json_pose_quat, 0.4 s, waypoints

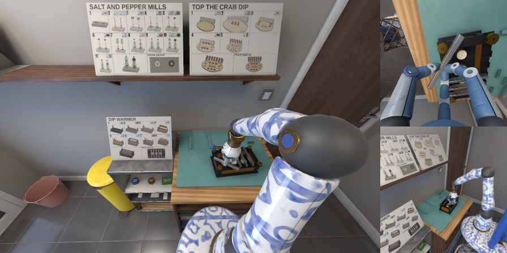R 420 -58 161, 2 1 -100, 82 -57 1, 4, tips 0 -15 146, 7 5 144, -3 5 145. Base. Camera 25 149 755, 76 -1 -65, -2 -100 0
{"arm": {"position": [0.420, -0.058, 0.161], "rotation": [0.001, 0.886, 0.464, 0.008], "gripper": 0.004, "thumb": [0.000, -0.015, 0.146], "index": [0.007, 0.005, 0.144], "middle": [-0.003, 0.005, 0.145]}, "base": [0.000, 0.000, 0.000]}

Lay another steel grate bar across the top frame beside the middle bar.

{"arm": {"position": [0.458, -0.087, 0.175], "rotation": [0.001, 0.967, 0.254, 0.017], "gripper": 0.011, "thumb": [0.000, 0.004, 0.135], "index": [-0.014, -0.008, 0.128], "middle": [0.018, -0.011, 0.126]}}
